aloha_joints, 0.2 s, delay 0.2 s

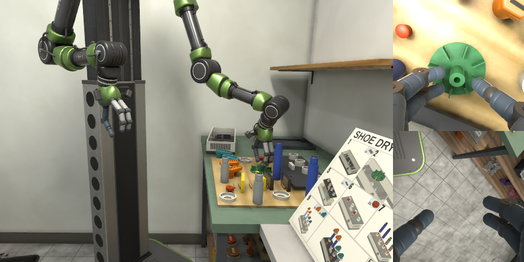R joints -1 -46 139 0 -111 1, 200 -219 217, 37 0 -93, 93 0 37, 60, tips 0 -39 145, 12 38 146, -12 38 146. L joints 1 14 60 -21 -109 -32, 470 267 55, 0 0 -100, -87 49 0, 32, tips 0 25 145, 12 -24 146, -12 -24 146. Torso joints 817. Base. Camera 932 -730 396, -61 76 -21, 78 63 1
[0.022, 0.253, 1.050, -0.360, -1.907, -0.551, 0.26, 0.000, 0.025, 0.145, 0.012, -0.024, 0.146, -0.012, -0.024, 0.146, -0.014, -0.798, 2.423, 0.005, -1.943, 0.014, 0.47, 0.000, -0.039, 0.145, 0.012, 0.038, 0.146, -0.012, 0.038, 0.146, 0.817, 0.000, 0.000, 0.000]

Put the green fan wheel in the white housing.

[0.022, 0.268, 0.992, -0.356, -1.865, -0.535, 0.16, 0.000, 0.019, 0.145, 0.012, -0.018, 0.146, -0.012, -0.018, 0.146, -0.014, -0.799, 2.423, 0.005, -1.943, 0.014, 0.48, 0.000, -0.040, 0.145, 0.012, 0.037, 0.146, -0.012, 0.037, 0.146, 0.817, 0.000, 0.000, 0.000]
